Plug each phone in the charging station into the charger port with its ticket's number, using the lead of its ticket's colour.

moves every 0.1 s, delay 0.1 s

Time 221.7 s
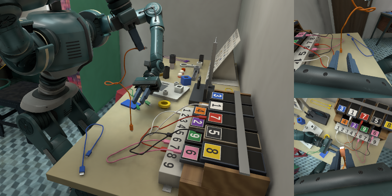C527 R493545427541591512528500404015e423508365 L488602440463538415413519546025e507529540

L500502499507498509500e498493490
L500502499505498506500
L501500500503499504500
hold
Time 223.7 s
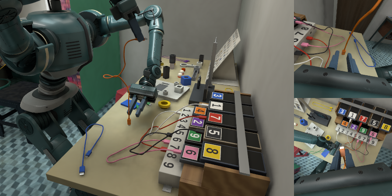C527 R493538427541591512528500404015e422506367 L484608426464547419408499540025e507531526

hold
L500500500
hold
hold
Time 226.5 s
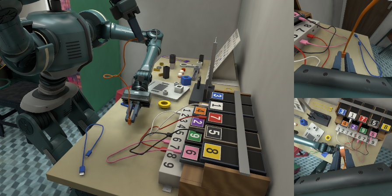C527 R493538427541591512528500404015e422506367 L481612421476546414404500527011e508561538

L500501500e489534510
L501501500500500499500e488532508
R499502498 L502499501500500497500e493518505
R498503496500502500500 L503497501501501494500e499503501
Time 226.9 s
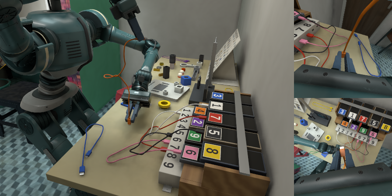C527 R493538427541590512528500404015e423506367 L481612421476546415404499527011e503575543

R497504494500503500500 L504495501502502491500
R496505493500503500500 L504493502503503488500
R496506492500503501500 L504492502504504486500
R496507491500503501500 L505491503505505485500
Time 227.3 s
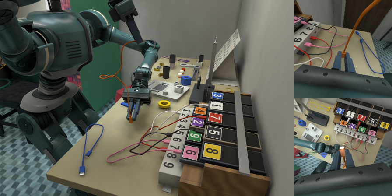C527 R492539425541590511525500403015e421507365 L483610422480551417405511530011e504574543

R495509490499504500500 L506492504505505486500
R495511490499505500500 L506491504505506486500
R495513491500505500500e491503495 L506491504505506485500
R496514491500505500500 L506492504505506485500
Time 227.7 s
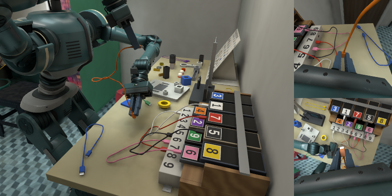C527 R490543421541591508520500402015e418509363 L485607423485560421411527537011e506567541

R496514491500505500500 L506492505505506486500
R496515492500505500500 L506492505506506486500
R497515492500505500500 L507492506506507486500e504475496
R497515493500505500500 L507493506506507487500e503476496
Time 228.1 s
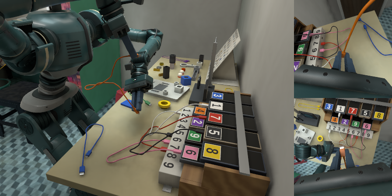C527 R488550417542591505512500401015e415512361 L488603426494569428425544549011e508559539

R497516494500505500500 L507493506507507488500e502480497
R498516495500505500500 L507493506507507487500
R498516495500505500500 L507494507507508487500
R498516495500505500500 L508495507507508488500
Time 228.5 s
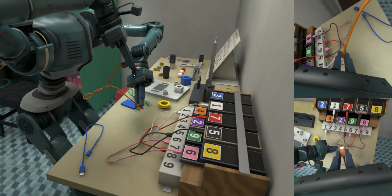C527 R487557414542591502504500400015e414514359 L491600429501576435440552561011e509549537

R498516496500505500500 L508495508508508488500
R499517496500505500500 L508495508508508488500
R499517497500505500500 L508496508508508489500
R499517497500506500500 L509496508508508489500
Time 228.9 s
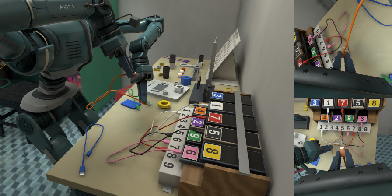C527 R487563412542591499497500400015e414517358 L494598432508582443457554572011e509542535

R499516497500506500500e502501500 L509496508508508489500
R500516498500505500500e503500501 L509497509509508489500
R500517498500505500500 L509498509510509489500
R500517499500505500500 L509498509509509490500
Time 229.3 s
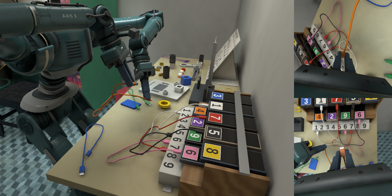C527 R486571411542591495488500401015e415518357 L498596436517587453478550584011e508536534

R500517499500505500500 L509498509509509491500
R501517499500505500500 L509498510510508491500
R501516499500504500500 L509499510510508491500
R501515499500504500500 L509499510510509491500
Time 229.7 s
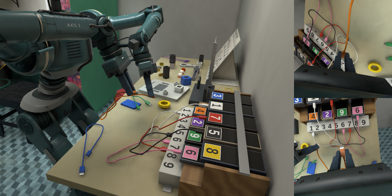C527 R487579410541591492480500402015e417520358 L503596440524590463496539592011e507531532

R501513500500504500500 L510498510511509492500
R501512500500504500500 L510499510511509492500
R501511500500503500500 L509499510511509492500
R501510500500503500500 L509499511511509493500e496489494
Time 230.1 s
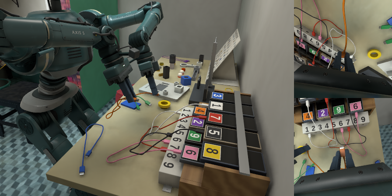C527 R487584410541591489475500403015e420521358 L506595444530591472511525596011e506527530

R501509500500503500500 L508498510511508494500
R501507500500502500500 L507498509510507494500
R501506500500502500500e504498503 L505499507508506495500
R500505501 L504499505506504497500
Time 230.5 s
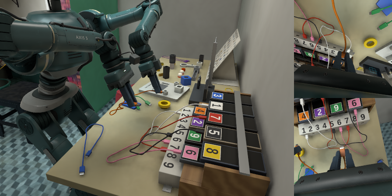C527 R488589410540591487470500405015e423523358 L510595449538591484527505596011e505522528

L502499503503502499500
hold
L500500500
hold
R501500500
R509502504 L502499501
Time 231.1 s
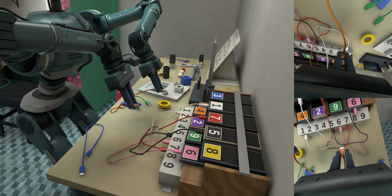C527 R488590410540591487469500405015e423522359 L511594450540591487531500595011e504521528

R518504509 L503497502
R527508512500501499500 L506496503
R534511514 L507495504
R536515514501501499500 L509495503
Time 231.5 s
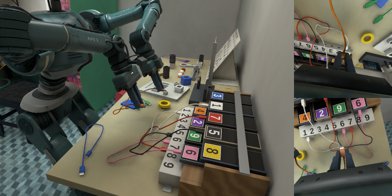C527 R495592413540591487468500405015e431522363 L513593451540591487531500595011e504521529

R535519513 L511497503501501500500
R532523509e527511517 L513499502
R529527507e524513516 L514501501
R522527505e518514512 L515503499
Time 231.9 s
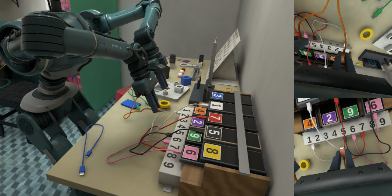C527 R510600419540591487467501406015e445526370 L517592452540591488532499595011e504521531

R514523503e512512508 L514505498
R508518502 L512506497
R504515502 L510506497
R503515502 L509506497
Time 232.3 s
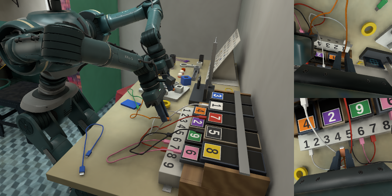C527 R517610420540590487467501405015e451532375 L523594451540591488532499595011e505523531

R502514502 L508504497
R501514502 L506504498501501499500
R501512502 L505504498
R501510502 L504503498500500500500
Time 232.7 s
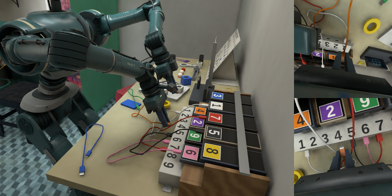C527 R518617421541590487467501405015e453536376 L527596450540591488532498595011e506525529

R500507503 L504502498
R500503502 L502501499
hold
hold
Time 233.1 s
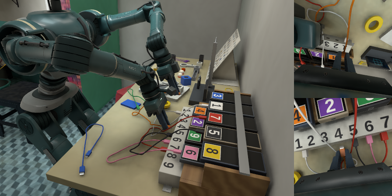C527 R519620422541590487467501406015e454538377 L529597449540591488532498595011e506526529

hold
R503501499
R506501497500500501500 L500500500
R507501497
R506502498
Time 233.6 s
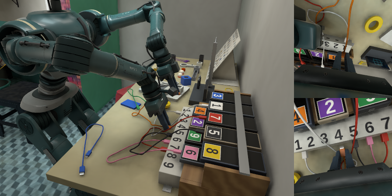C527 R520620421540591487467500406015e455538377 L528597449540591488532498595011e506526529

R505502498
R505501498
R507500498
R509499497
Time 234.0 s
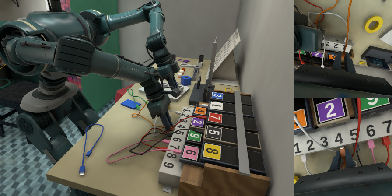C527 R522621421540591487467501405015e455539378 L528597449540591488532498595011e506526529

R511499496e503498504
R512499495
R511499495499500498500
hold
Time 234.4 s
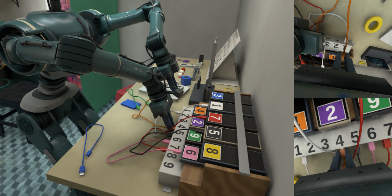C527 R523620420538591487467500405015e456538379 L528597449540591488532498595011e506526529

hold
R504500498
R500500499499500498513
R499500499
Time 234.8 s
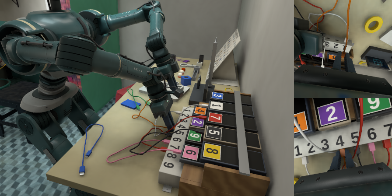C527 R524620420539591487468500405015e456538379 L528597449540591488532498595011e506526529

R499500500500500499500
hold
R500499500 L502501500
R499495500 L511506499500503500500
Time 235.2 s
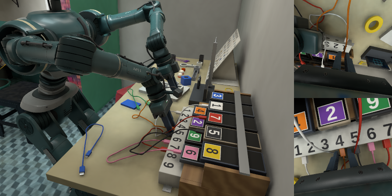C527 R523620420540591487468500405028e456538379 L529597449540591488532498595011e506526529

R497490500 L521512496500505500500
R490482499500497500500 L522516487
R483475496500495500500 L517518477500499500500
R479472488e478480482 L506518477500497500500
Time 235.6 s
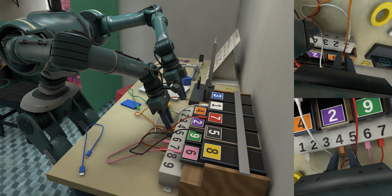C527 R520614420540591488471500404028e454536377 L536602445539591487536498593011e507530526

R478475483500501500500 L498517483500497499500
R482483488500504500500 L498514491500498499500
R489492496500504500500 L500509496500499500500
R495498500 L501504499
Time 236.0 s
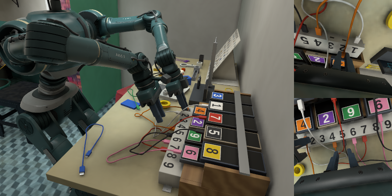C527 R512606415541591488469501405028e445529369 L537608439540591488533498595011e506536517

hold
R500500500
hold
hold
L502499499
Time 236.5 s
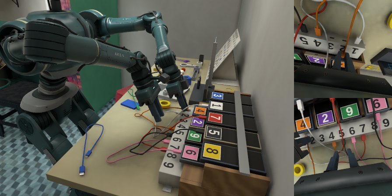C527 R511605415540591487468501405028e444529369 L537610439540591488532498595011e506536517

L505499498501500499500
L506501498
L505502499
L505502499
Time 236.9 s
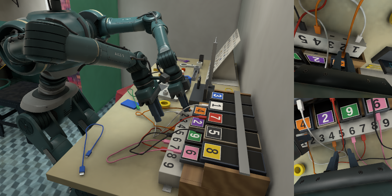C527 R511605415540591487468501405028e444529369 L539610438541591489532497595011e506537515

L505501498
L506500498
L508500498
L510500497
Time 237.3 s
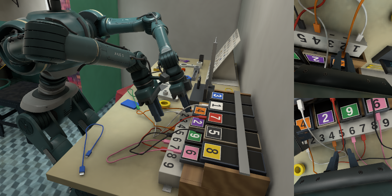C527 R511605415540591487468501405028e444529369 L540610438540591489532497595011e505538515

L511500497
L511500497
hold
hold
L504500499
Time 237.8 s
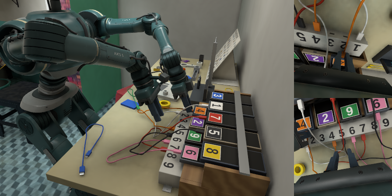C527 R511605415540591487468501405028e444529369 L541610437539592490532497595011e505538514

L500500501498500498513
L499500501
hold
hold
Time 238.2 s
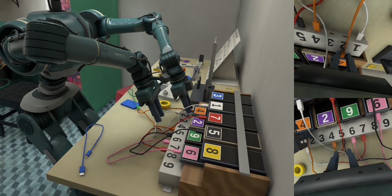C527 R511605415540591487468501405028e444529369 L541610437540591488532498595024e506538515

R500500500500501500493 L500499500
R498497501500505501500 L499496500
R496494503500509501500 L496491502
R494492505500513501500 L491487508
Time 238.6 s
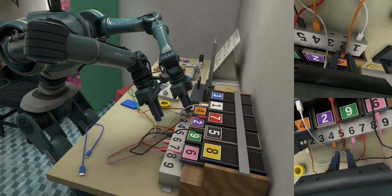C527 R511605415539591486465500406021e445528370 L541609437541591488532498595024e506537515

R493491507500516501500 L486487514500501500500
R492491510500518501500e511491514 L483494524500505500500
R492492512501518502500e512491515 L482502532500509500500e503489536
R493494514501518502500 L481508535500512501500
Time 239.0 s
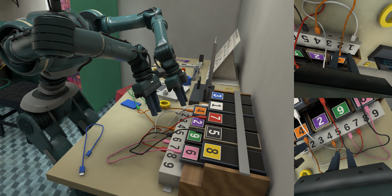C527 R508601418534591478444500417021e448526374 L535605444540591487535498593024e507532523

R494496515501518502500 L480510533500515501500
R495498517501518502500 L478510531500517501500
R496498519501518501500 L475511530500517501500
R497499520502518501500 L473512528500517501500
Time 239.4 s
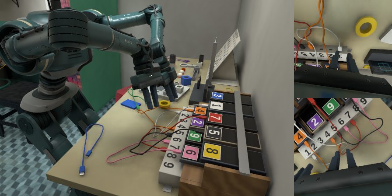C527 R505599425524593471424500435021e454524381 L526608459536591478555498584024e507531541

R498500521502517501500 L472512526500516501500
R498503522502516501500e514502522 L474511523500515501500
R498506521502515501500e513503521 L476511520500513501500
R498508516502511501500e509505514 L482508514500510500500
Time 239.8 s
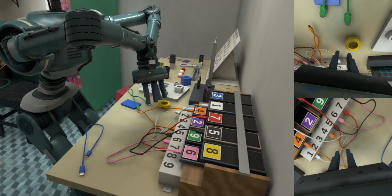C527 R504599433516594469411500454021e460525390 L516613469529591471572499570024e505533556

R499508512501507501500 L488505509500506500500
R500504506 L495502504500503501500
R500501502501501500500
R500500500 L500500500
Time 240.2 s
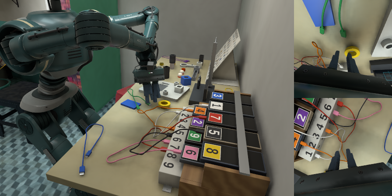C527 R504602439510594468405499468021e464527395 L509616475525591467580500559024e503534561

R500501500500500500500
hold
B499500500
B491504500
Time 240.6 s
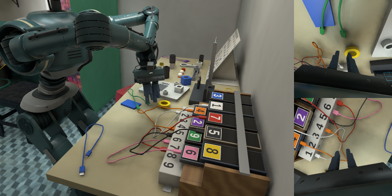C527 R504602440510594469405499469021e464527395 L509616475524591467580500559024e503534561

B478511500
B468517499
B466518499
B474513499
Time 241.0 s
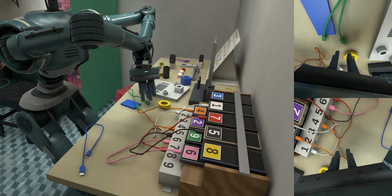C527 R497602446510595469405499469021e457527402 L502616481524591467580500559024e497534567

B488506500
hold
hold
hold
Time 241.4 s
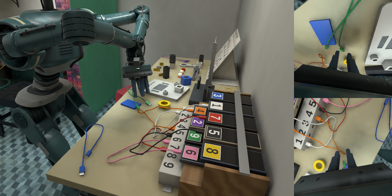C527 R492602451510594469405500469021e451527407 L497616487524591467580500559024e492534573

hold
hold
hold
R500500493499496500504 L497500496502503501497
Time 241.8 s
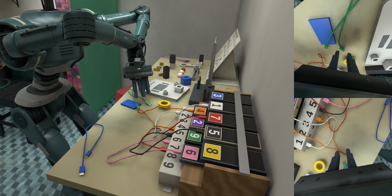C527 R492602451510594469405499469021e452527407 L497616486524591467580500559024e492534573

R499500485498491499500 L494501492505506503500
R498500479498487498500 L492501486507508505500
R498500476497485498500 L491502483509510506500
R498499474497484498500 L490502480511511506500
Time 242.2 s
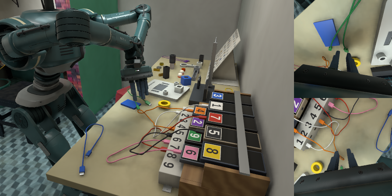C527 R491602444516593468411500455025e449526402 L494616482516595472586500551021e493532567

R497498475497483498500 L490501479512510506500
R496500478497484498500 L490501477512508506500
R497502481498486499500e485497483 L490502478510506505500
R499503486499489499500 L493503484506503503500
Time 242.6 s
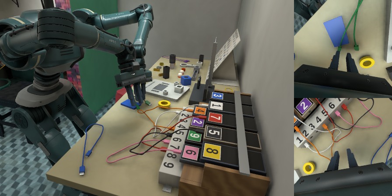C527 R490602434526591469424500435025e442525392 L490617473505599488592500539021e496531550

R500503490499492499500 L496503491
R499502495499495499500
L500501499
R500500500
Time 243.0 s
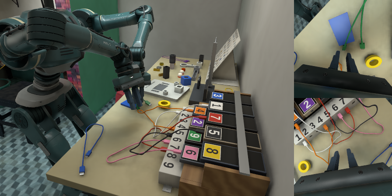C527 R490603430531591471432500427025e438525387 L488618469503600492593500538021e496532542

hold
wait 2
L500500501
hold
hold
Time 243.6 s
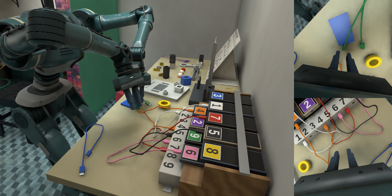C527 R490603430531591471432500427025e438525387 L488618469503600491593500538021e496532542

hold
L500505502
L500511503499501499500
L499513504
L499512504499501500500
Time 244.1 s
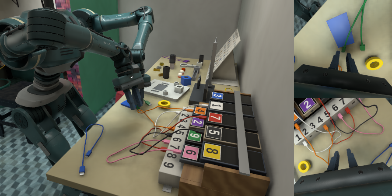C527 R490603430531591471432500427025e438525387 L488621470504599491593500537021e496533543

L500510503
L500508503e500501499
L500505502
L499503500
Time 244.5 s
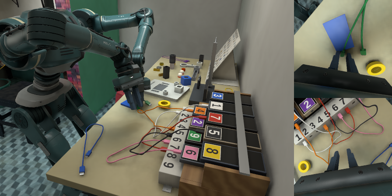C527 R490603430531591471432500427025e438525387 L488625472504599490593500536021e496535543

L499502500
hold
L500501500500500500479
hold
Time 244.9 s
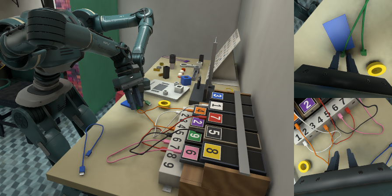C527 R490603430531591471432500427025e438525387 L488625472504599490593500536021e496535543

hold
hold
hold
hold
R501501504501499501500 L500496501
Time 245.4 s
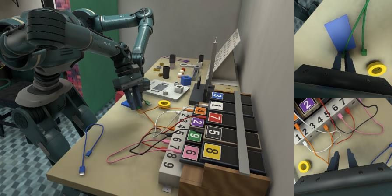C527 R490603430531591471432500427025e438525387 L488625472504599490593500536011e496535543

R503501510502497502500 L501490502
R505502521505494503500 L504482506
R506504532507491505500 L508477512499498499500
R508506540508490506500e516508516 L515474522496493498500
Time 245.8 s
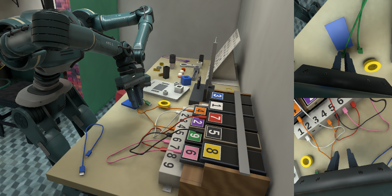C527 R491604437529593478436502423025e439526389 L489620474504599490593500537011e496533545

R510508546509490507500e519509521 L522474529494489497500
R512509548510492508500e521512525 L527476533494487497500
R513509547510495509500 L528477533494486497500
R515509546510499509500 L528475532494486496500
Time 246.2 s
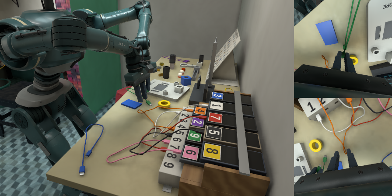C527 R495607454522597492446505416025e447530398 L497610484510598483587500549011e493527563

R514509544509501508500 L528474531495486495500
R512511540507502506500 L526476530495487496500e482493536
R510512533505502504500 L521481528496489496500e483496531
R507512520503502502500 L515488522497492497500
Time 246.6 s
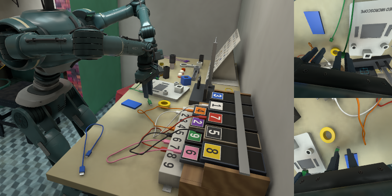C527 R502612475509599505444510417025e456539411 L510598499521595477574501568011e486525581

R503510508 L510494514498495498500
L505497506
R500501500
hold
